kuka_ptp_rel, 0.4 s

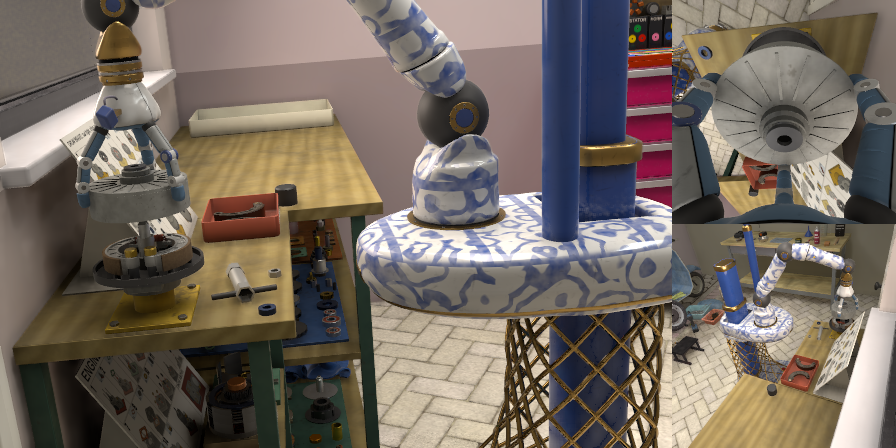R joints -7 26 9 85 -5 69 52, 542 116 988, 0 -1 -100, 82 -58 0, 132, tips 0 -73 147, 63 38 147, -64 38 147. Torso joints 478. Camera 325 1209 1225, -5 -96 -28, -99 8 -7

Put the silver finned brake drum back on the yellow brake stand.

PTP_REL {A1 -0.34, A2 1.35, A3 -0.19, A4 1.54, A5 -0.22, A6 -2.86, A7 0.38}
GRIP(117.1)
SET_thumb({thumb_x -1.0, thumb_y -0.9, thumb_z -0.3})
SET_index({index_x 0.4, index_y -1.5, index_z 0.1})
